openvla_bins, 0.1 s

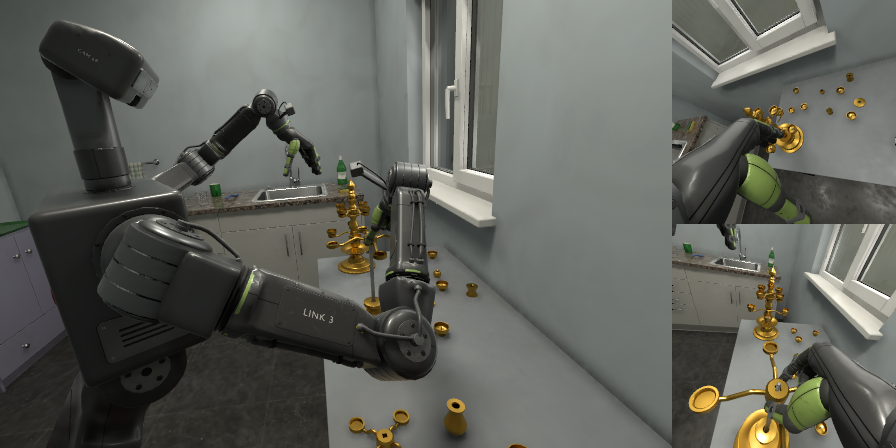R 90 33 795, -32 82 48, 33 -38 87, 16, tips 21 24 124, 17 64 125, 7 45 63, -10 43 56, -22 41 51. L -103 -161 1014, 2 98 20, -78 14 -60, 96, tips 15 12 123, 21 -106 124, 4 -106 125, -13 -107 122, -28 -104 102. Base. Camera 572, -8 -96 -28

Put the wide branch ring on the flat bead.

128 134 129 128 128 129 1 127 128 128 128 128 128 128 128 128 128 128 128 128 128 128 128 128 128 128 128 128 255 128 128 128 128 128 128 128 128 128 128 128 128 128 128 128 128 128 128
